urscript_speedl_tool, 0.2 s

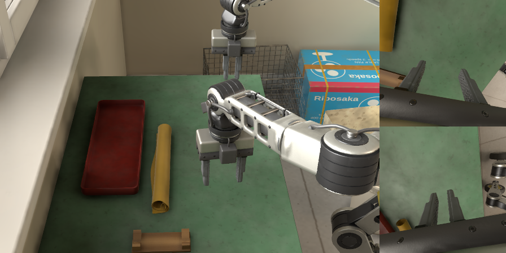R 111 739 1184, 0 100 0, 100 0 -1, 18. L 71 773 821, 0 100 0, 99 0 15, 62. Base. Camera 1631, 0 61 79, 100 0 0

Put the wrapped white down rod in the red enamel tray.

speedl(in_tool([0.000, 0.000, 0.000, 0.00, 0.00, 0.00]), a=5) # right
rq_move(213) # right
speedl(in_tool([0.000, 0.000, 0.000, 0.00, 0.00, 0.00]), a=5) # left
rq_move(111) # left
set_base([0.026, 0.000, -0.03])
